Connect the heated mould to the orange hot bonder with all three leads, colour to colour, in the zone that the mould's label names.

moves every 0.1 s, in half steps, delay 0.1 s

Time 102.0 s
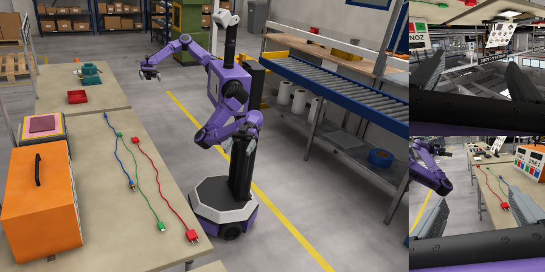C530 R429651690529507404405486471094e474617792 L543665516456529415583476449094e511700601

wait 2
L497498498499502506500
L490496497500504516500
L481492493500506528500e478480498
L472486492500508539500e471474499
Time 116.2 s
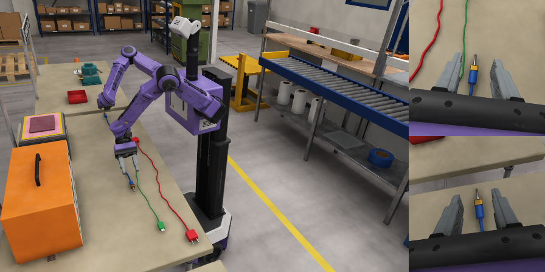C530 R356696682467559574591500541046e393622712 L432696515534558426409500459046e469601552

hold
hold
R495516503500498500496e497518507 L501518493500500500496
R491534508 L503536490500502500500
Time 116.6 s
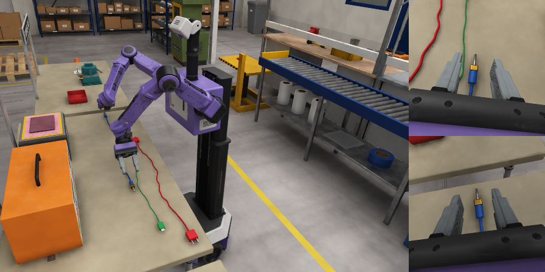C530 R357696682467559574591500541046e393623712 L432696515534558425409500459043e469602552

R488552511500496500500 L503554490
R490558510 L502560491
R492556507 L499556494
R497548503 L501548496e478530498
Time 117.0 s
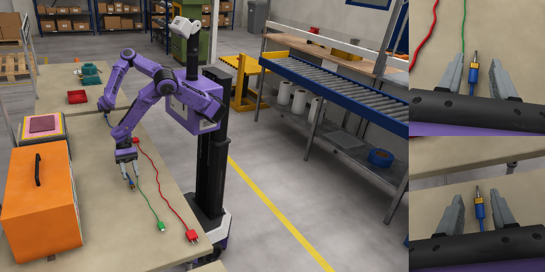C530 R355705683466559573591500542042e391628712 L432705514533558425408500460042e465608550

R499534502e493518497 L501534498
R500524500e494518498 L500524500
Re497514500 L502514501
hold
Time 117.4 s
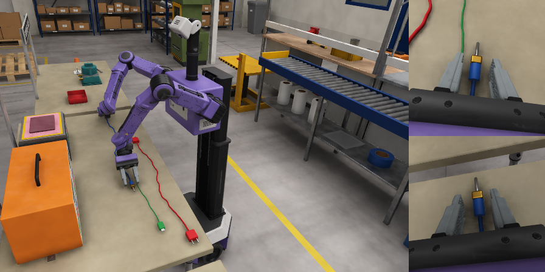C530 R354711684466559573590500543042e390631711 L432711513533557425409500460042e463611550

L500506500
R500500500500500500460 L500506500502500501460
R500500500500500500460 L500506500502500501460
R500500500500500500472 L498504499502500501478
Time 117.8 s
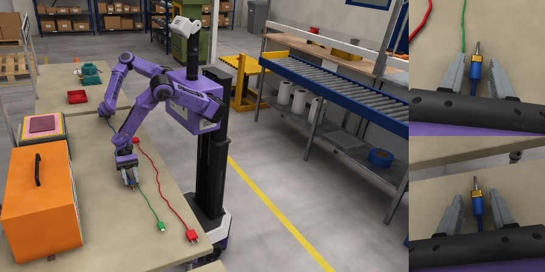C530 R355711684466559573590500543018e390631711 L433711514533557425409500460017e463611550

hold
hold
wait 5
R498500496
hold
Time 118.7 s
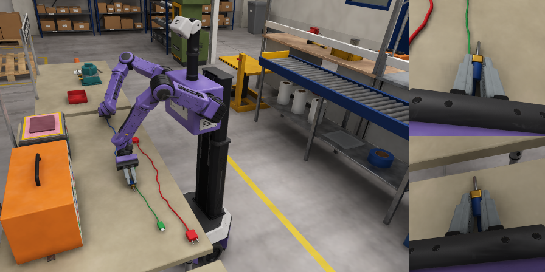C530 R355711684466559573590500543017e390631711 L433711514534557425409501459017e463611550

hold
hold
R499476492500496500500 L493486499500504503500
R502450478500490500500 L487466500500510503500
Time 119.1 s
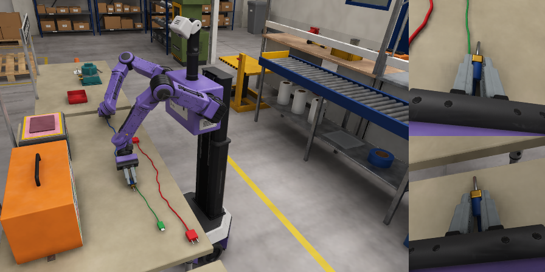C530 R355711684465559573590500543017e390631711 L432710514533557425408501460017e463611550

R504428450500478500500 L476448501500522503500
R513426423502468501500 L469444506500534500500
R515438402502460501500e493466458 L460452509498544499500
R517456393502456501500 L456464511498548499500
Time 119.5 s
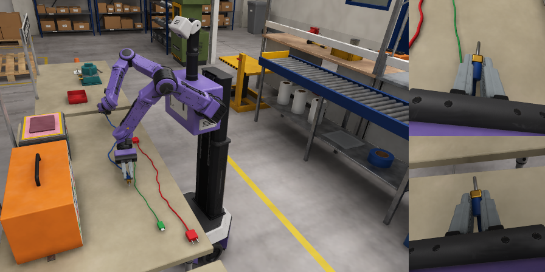C530 R356698672453559566582500557017e391624708 L427702514519558420403500476017e467603552

R515472392500456500500 L453476511498548499500
R515482392500454500500 L452482512500548500500
R515486392500454500500e486496447 L453486514500548500500
R518490391500454500500e485504452 L453490514500548500500
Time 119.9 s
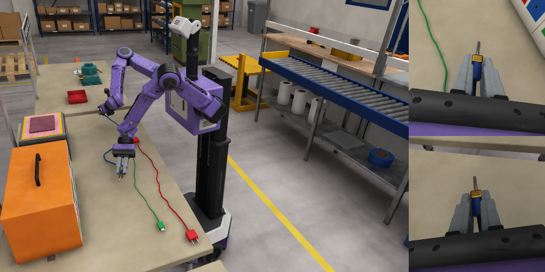C530 R359694653437558552563500577017e388621698 L419698516496557418400500505017e470599554

R518494389498454499500 L453492514500548500500
R518498389497454500500 L453496514500548500500
R518500389497454500500e489512450 L455498515499548502500e514488498
R518500389499454502500e489518453 L455498515500548503500e514490496
